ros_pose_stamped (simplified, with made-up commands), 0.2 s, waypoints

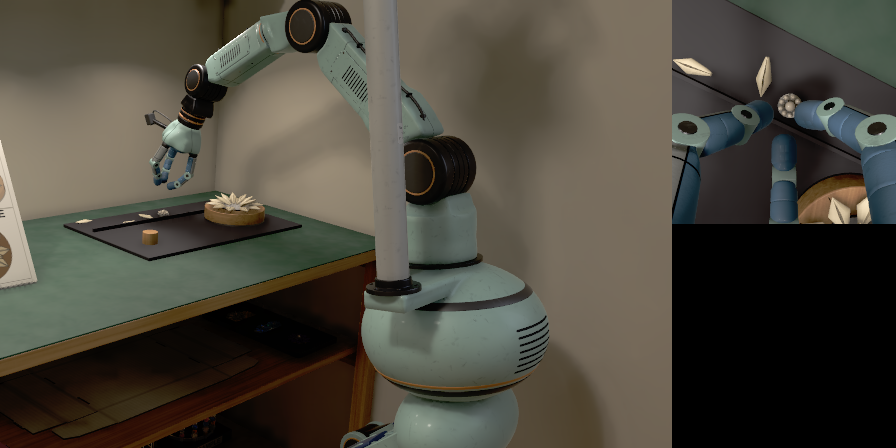R 659 39 98, 33 16 -93, -3 -98 -18, 18, tips 0 -17 147, 14 9 146, -14 9 147. Base. Camera -804 1252 518, 60 -76 -25, -77 -63 9
pose: {position: {x: 0.6587, y: 0.0393, z: 0.0978}, orientation: {x: -0.982, y: 0.032, z: -0.165, w: 0.086}}
gripper: {position: 0.0176}
thumb: {thumb_x: 0.0000, thumb_y: -0.0169, thumb_z: 0.1468}
index: {index_x: 0.0144, index_y: 0.0086, index_z: 0.1464}
middle: {middle_x: -0.0144, middle_y: 0.0085, middle_z: 0.1466}
base: {forward: 0.0000, left: 0.0000, turn_left: 0.000}

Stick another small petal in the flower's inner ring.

pose: {position: {x: 0.6706, y: 0.0583, z: 0.0928}, orientation: {x: -0.960, y: 0.219, z: -0.131, w: 0.115}}
gripper: {position: 0.0183}
thumb: {thumb_x: 0.0000, thumb_y: -0.0175, thumb_z: 0.1461}
index: {index_x: 0.0145, index_y: 0.0085, index_z: 0.1461}
middle: {middle_x: -0.0146, middle_y: 0.0086, middle_z: 0.1462}
base: {forward: -0.0002, left: 0.0000, turn_left: 0.000}
